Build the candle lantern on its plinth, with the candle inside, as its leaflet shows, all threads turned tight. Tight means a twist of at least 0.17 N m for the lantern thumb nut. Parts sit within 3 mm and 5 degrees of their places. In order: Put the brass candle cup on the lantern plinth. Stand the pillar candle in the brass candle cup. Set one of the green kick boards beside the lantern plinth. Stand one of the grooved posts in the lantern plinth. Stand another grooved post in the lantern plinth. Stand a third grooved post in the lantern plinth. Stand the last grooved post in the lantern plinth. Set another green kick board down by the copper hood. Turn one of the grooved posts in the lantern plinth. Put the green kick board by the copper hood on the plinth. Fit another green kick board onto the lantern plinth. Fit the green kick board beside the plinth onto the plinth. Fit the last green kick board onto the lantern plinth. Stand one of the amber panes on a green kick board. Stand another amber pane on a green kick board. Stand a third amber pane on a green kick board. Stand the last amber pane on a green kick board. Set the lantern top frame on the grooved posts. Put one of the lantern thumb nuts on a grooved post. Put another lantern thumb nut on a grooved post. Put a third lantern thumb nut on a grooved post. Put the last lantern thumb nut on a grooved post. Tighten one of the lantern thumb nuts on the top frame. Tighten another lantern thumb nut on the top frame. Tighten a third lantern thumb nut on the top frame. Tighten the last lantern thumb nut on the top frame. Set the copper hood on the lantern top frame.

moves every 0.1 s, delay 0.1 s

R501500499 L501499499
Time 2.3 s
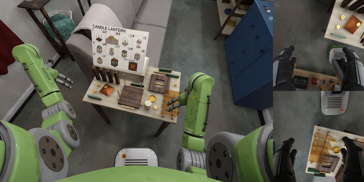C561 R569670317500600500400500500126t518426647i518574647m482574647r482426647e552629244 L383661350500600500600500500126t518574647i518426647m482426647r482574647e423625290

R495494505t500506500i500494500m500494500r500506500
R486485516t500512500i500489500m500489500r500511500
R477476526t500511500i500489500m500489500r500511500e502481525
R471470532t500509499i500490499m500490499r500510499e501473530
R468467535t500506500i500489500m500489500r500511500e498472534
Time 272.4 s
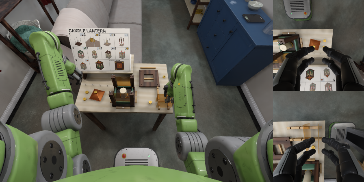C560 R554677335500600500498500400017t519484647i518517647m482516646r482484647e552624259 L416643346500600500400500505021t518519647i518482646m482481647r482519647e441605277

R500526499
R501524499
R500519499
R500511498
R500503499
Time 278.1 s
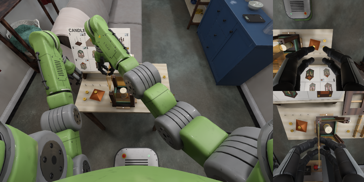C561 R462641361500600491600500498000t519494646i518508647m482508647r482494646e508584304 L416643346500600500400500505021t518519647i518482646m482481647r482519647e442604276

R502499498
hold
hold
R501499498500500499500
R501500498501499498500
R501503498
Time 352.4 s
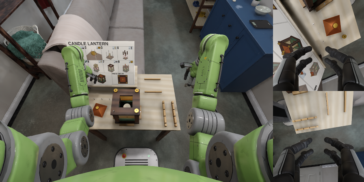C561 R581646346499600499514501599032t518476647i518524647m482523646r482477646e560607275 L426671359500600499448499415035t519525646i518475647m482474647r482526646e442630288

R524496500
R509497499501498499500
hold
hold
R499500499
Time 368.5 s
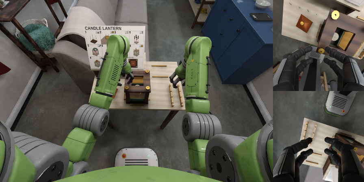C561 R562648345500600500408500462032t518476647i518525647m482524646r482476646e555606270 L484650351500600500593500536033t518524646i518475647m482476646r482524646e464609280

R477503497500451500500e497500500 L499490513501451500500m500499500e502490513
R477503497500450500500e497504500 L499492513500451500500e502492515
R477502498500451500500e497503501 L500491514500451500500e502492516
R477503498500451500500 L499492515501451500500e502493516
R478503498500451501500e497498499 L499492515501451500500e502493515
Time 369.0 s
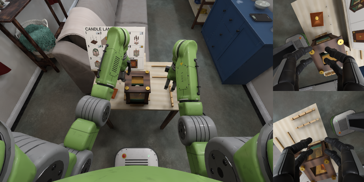C561 R551651345501600500472500404032t518476647i518525647m482524646r482476646e551607269 L484646358500600499532501595033t518524646i518475647m482476646r482524646e465605287

R478503497500450501500e497500500 L499492515501451500500e502494516
R477503497500451500500e497503501 L500493514500451500500e502494516
R477503497500451500500 L500493515500451500500e502495517
R477503498500451500500e497499501 L499494515501451500500e502496517
R478503498500451501500 L499494515501451500500e502496516
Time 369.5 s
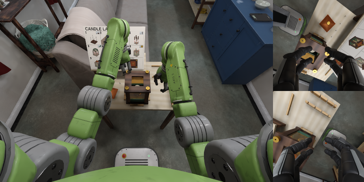C561 R539653344500600500556500417033t518476647i518525647m482524646r482476646e548607269 L484643367500600499447501585033t518524646i518475647m482475646r482524646e466602295

R478503497500451501500 L499495515501451500500
R478502497500451501500e497500501 L500495516501451500500e502496518
R477503497500451500500 L500497516500451500500e502496518
R480502498501456500500 L499499515500451500500e501500517
R483501498501462501500 L499503512501450500500e501506514
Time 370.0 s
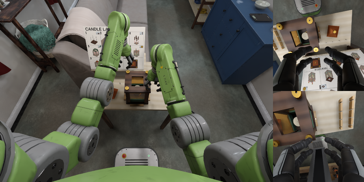C561 R527655343500600499600500491033t518476647i518525647m482524646r482476646e545606269 L484641376500600499401500513033t518524646i518475647m482475646r482524646e467600304

R489502498500475501500 L499509507501451500500
R495500498500489500500 L500513503501451500500
Re497518507 L500516499501451500500
R500499499500500500500 L500516498501451500500
L500516498500451499500
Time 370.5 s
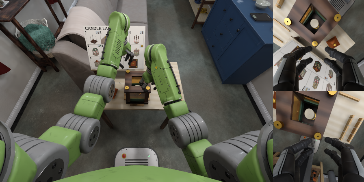C561 R523655343500600500596500529033t518476647i518525647m482524646r482476646e544605269 L484645380500600499427499431033t518524646i518475647m482475646r482524646e468605307

L500516498500451499500
L500515498500455500500
L500513499501462500500
L500508499501475500500
hold
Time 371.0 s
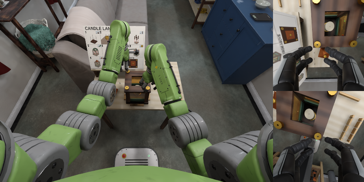C561 R523655343500600500596500529033t518476647i518525647m482524646r482476646e544605269 L484654380500600500500500400033t518524646i518475647m482475646r482524646e468612307

hold
L499499498500500500500
hold
R500502499t500501500i500499500r500501500 L500501498t500501500i500501499
R499510498m500499500e500513502 L501510499t500497500i500507498m500505499r500495499e500499501
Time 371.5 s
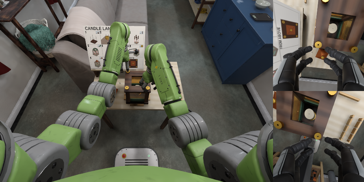C561 R522655343500600500596500529032t518476647i518525647m482524646r482476646e544605269 L484655380500600500510500401033t518524646i518475647m482475646r482524646e467613307

R499518498e499511502 L501519499t500499500i500501499m500501500r500499500e500507498
R499521498 L500522498t500498500i500505499m500504499r500496499
R499518499 L500518499t500501501i500498501m500499501r500502501
R499510499 L500509499i500498501
R500503498
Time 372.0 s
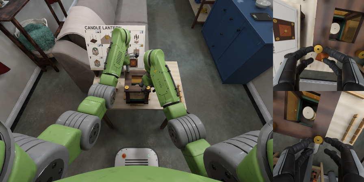C561 R522663343500600500596500529031t518477647i518524647m482524646r482477646e544609269 L484663380500600500510499400028t518523647i518479646m482478646r482522646e467615306

Lm500499500r500501500
hold
hold
Rt500501500 Lt500498500i500501500m500501500r500499500
Rt500507500i500494500m500494500r500506500 L499500499t500493500i500506500m500506500r500494500
Rt500511500i500488500m500489500r500511500 Lt500489500i500511500m500511500r500489500
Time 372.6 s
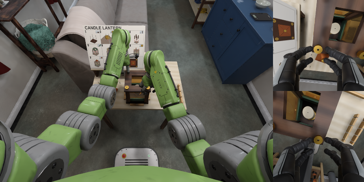C561 R522663343500600500596500529030t518477647i518524647m482524646r482477646e544610269 L484663380500600500510500400030t518523647i518477647m482477647r482523647e467616306

R500500499500501500500t500503499i500495499m500496499r500504499e499506503 L499499499500501500500t500496499i500506499m500506499r500494499e500498501
Rt500505497i500493497m500493497r500507497e499506503 Lt500494497i500511496m500509496r500491496
R500500499500501500500t500509495i500487494m500490495r500510495 L499499499500501500500t500490495i500517493m500512494r500488494
R499499499500503500500t500511495i500486494m500489495r500511495 L500499499500503500500
R498499499500511500500t500513496i500485495m500491497r500510497 L500499500500511500500t500488495i500518493m500509497r500491497
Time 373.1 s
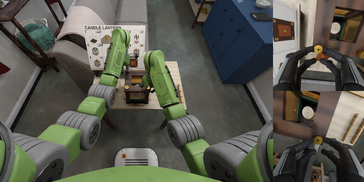C561 R522663342500600500596500528020t518481646i518518646m482513644r482487644e544611269 L484663380500600500509500400020t518518646i518481647m482490643r482510643e467616306

R497498498501521500500r500505499 L500499501500520500500m500505499r500495499
R495498499501533500500 L500499503500533500500t500488496
R494499500500543500500 L502498505500543500500
R493499501500551500500 L504498506500551500500
R493499502500556500500 L505499506500556500500
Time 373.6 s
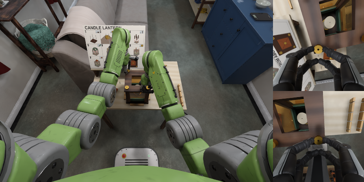C561 R520663343500600500599500484019t518483647i518518646m482507642r482494642e543613270 L484663382500600499465499406019t518517646i518482646m482494643r482506643e468613307

R493499504500557500500 L507499505500558499500
R494499505500558500500 L508498503501558499500
R496499506500558500500 L509499501501558500500
R498499507500558500500t501511496i500484494 L509499500500558500500
R500499507501558500500 L510499498500558500500
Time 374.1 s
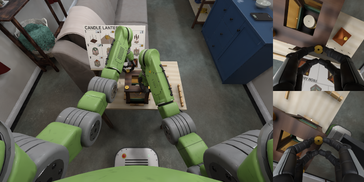C561 R517663345500600500538500407019t518483647i518518646m482507642r482494642e541618274 L488663384500600500402500481019t518517647i518482646m482494643r482506643e470608310

R501500507501558499500 L509499496500558500500
R503499507500558500500 L509499494500558500500
R504499506500558500500e499504511 L508499492500558500500
R506499505500558500500e500505509 L506499491500558500500
R507499504500558500500e501504507 L505499490500558500500
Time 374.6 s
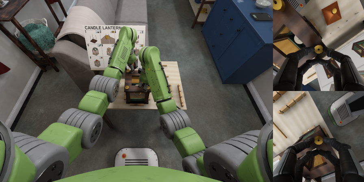C561 R517663349500600500440500420019t519483647i518518646m482507642r482494642e540623278 L492663383499600499434500575019t518517647i518482646m482494643r482506643e472606309

R508500502500558500500 L503499489500558500500
R509499500500558500500 L501499489500558500500
R509499499500558500500 L499499489500558500500
R508500497500558500500 L497499489500558500500
R508499495500557500500 L495499490500557500500
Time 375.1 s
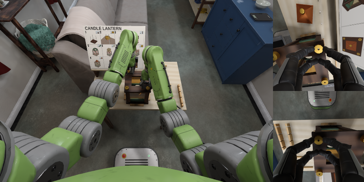C561 R521664351500600500401500512019t519483647i518518646m482507642r482494642e541627280 L493664379499600501532500595019t519517647i518482646m482494643r482506643e471607304

R507499494500557500500 L494499492499557500500
R506500493500558499500 L492499493499558500500
R505499491500558499500 L491499495500559500500
R503499490500558500500 L491499497500558500500
R501500490500558500500 L491499499500558500500
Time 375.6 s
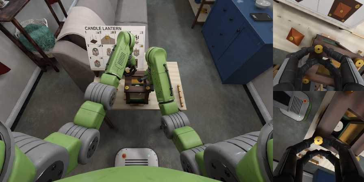C561 R525664348500600500460500592019t519483647i518518646m482507642r482494642e542629278 L489664376500600501598500521019t519517647i518482646m482494643r482506643e469606300

R499500490500558500500 L491499501500558500500
R498499491500556500500 L492499502500556500500
R497499493500547500500 L494499503500547500500
R497500495500536500500 L496499502500536500500e499498505
R499500497500520500500 L498499501500520500500
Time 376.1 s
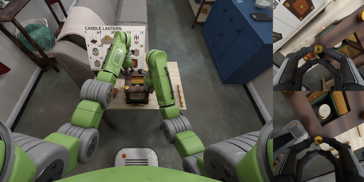C561 R524664344500600500554500584019t519483647i518518646m482507642r482494642e543629275 L485664377501600500572499431019t519517647i518482646m482494643r482506643e467601301

R500499498500508500500 L499499499500508500500
hold
hold
R501499499500498500500t500509497i501488496m500498499r500502499 L500499498501497500500t500491496i501514495m500503498r500497498
R501499500500494500500t500503499i500496499m500499500r500501500 L501499498501494500500t500497499i500505499m500501500r500499500
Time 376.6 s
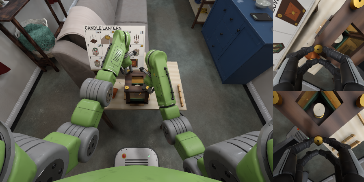C561 R524664344500600500568501573019t519483647i518518646m482507642r482494642e543629274 L485664377501600500558499419019t519517647i518482646m482494643r482506643e467601302

R502498501500485500500t500499500i500501500m500501500r500499500 L502498497500486500500t500501500i500499500m500499500r500501500
R502497502501474500500t500499500i500501500m500501500 L503496496500475500500t500501500i500499500m500499500r500501500
R503496505501459500500t500499500i500502500m500502500r500498500 L505495495500459500500t500502500i500499500m500498500r500502500
R503496507500446500500t500498500i500502500m500503500r500497500 L507495494500446500500t500502500i500498500m500497500r500503500
R501496508500440500500t500495499i500505500m500507501r500492501 L509497495500439500500t500505499i500495499m500491501r500509501
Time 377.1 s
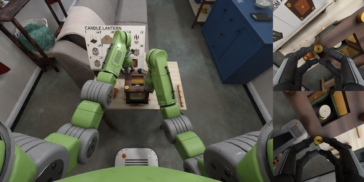C561 R525663345500600500537500593023t519480647i518520647m482508642r482492642e543627275 L486663376501600500584500445024t519519647i518479647m482492643r482508643e467603301

R499498508500439500500i500503500m500510503r500489503 L510499497500438500500i500496499m500489502r500511502
R497499507500438500500t500498499m500510503r500489503 L509499501500438500500t500503500i500499500m500489503r500511503
R495499507500438500500m500508503r500492503 L509500503500438500500m500492502r500508502
R493499505501438500500m500505502r500495502 L508499504500438500500m500495502r500505502
R492499504501439500500m500504501r500497501 L507499505500439500500
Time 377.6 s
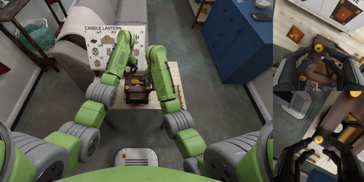C561 R524662350500600499434501575031t519476646i518523647m482520645r482480646e542621278 L491662376500600501587500550032t519524647i518476647m482480646r482520646e470607302

R491500501500438500500 L505499507500438500500
R491499500500438500500 L503499507500438500500r500501500
R491499498500438500500r500499500 L500499508501438500500
R491499496500438500500 L498499508501438500500
R492499494500439500500 L496499508500438500500
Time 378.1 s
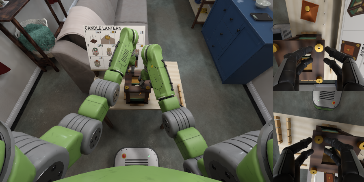C561 R520662351500600500403500474031t519476646i518523647m482523646r482477647e541616278 L493662380499600500494500600031t519524647i518477647m482477647r482523647e472608306

R493499492500438501500 L494499507500438500500
R495499491500438500500 L493499505500438500500
R496499490500438500500e501487492 L492499504501438500500e498500504
R498499489500439500500e502492492 L491499502501438500500e495503503
R500499489500438500500e502498493 L490499500501438500500
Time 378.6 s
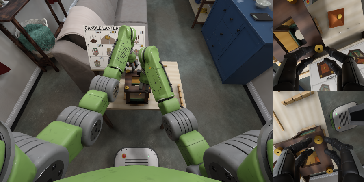C561 R517662348500600500480500402031t519476646i518523647m482524646r482477647e541611275 L490662384499600499408500539031t519524647i518477647m482477647r482523646e471608310

R503500490500438500500e503505494 L489499497500438500500e497505501
R505499491500439500500e503505495 L491499495500438500500e497500502
R507499493500438500500 L492499493500438500500e495507497
R508500493500438500500e503505497 L493500491500439500500e497507498
R509500495500438500500 L494499490500438500500
